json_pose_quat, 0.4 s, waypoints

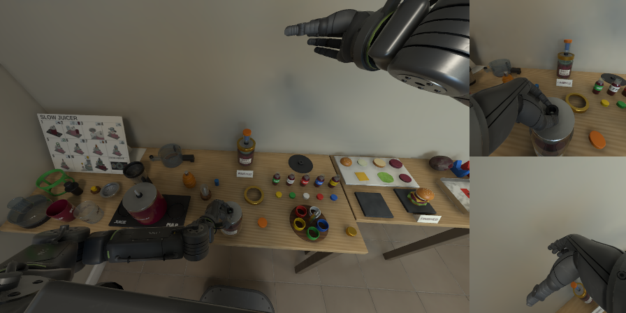R 500 -65 672, 51 84 -17, 84 -53 -11, 81, tips 13 -10 103, 18 89 104, 3 90 105, -11 90 102, -24 88 86. L 389 61 152, 31 -57 -76, -87 -48 0, 10, tips 12 -23 105, 13 -54 105, 6 -38 52, -8 -36 48, -18 -35 43. Camera 131 9 748, 66 8 -75, 12 -99 0
{"right": {"position": [0.500, -0.065, 0.672], "rotation": [0.347, -0.685, -0.338, -0.544], "gripper": 0.081, "thumb": [0.013, -0.010, 0.103], "index": [0.018, 0.089, 0.104], "middle": [0.003, 0.090, 0.105], "ring": [-0.011, 0.090, 0.102], "little": [-0.024, 0.088, 0.086]}, "left": {"position": [0.389, 0.061, 0.152], "rotation": [0.176, 0.809, -0.476, 0.297], "gripper": 0.010, "thumb": [0.012, -0.023, 0.105], "index": [0.013, -0.054, 0.105], "middle": [0.006, -0.038, 0.052], "ring": [-0.008, -0.036, 0.048], "little": [-0.018, -0.035, 0.043]}}

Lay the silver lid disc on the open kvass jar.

{"right": {"position": [0.500, -0.064, 0.672]}, "left": {"position": [0.389, 0.062, 0.152], "rotation": [0.178, 0.807, -0.477, 0.298], "gripper": 0.011, "thumb": [0.012, -0.022, 0.105], "index": [0.013, -0.055, 0.105], "middle": [0.006, -0.037, 0.053], "ring": [-0.008, -0.035, 0.048], "little": [-0.018, -0.034, 0.044]}}
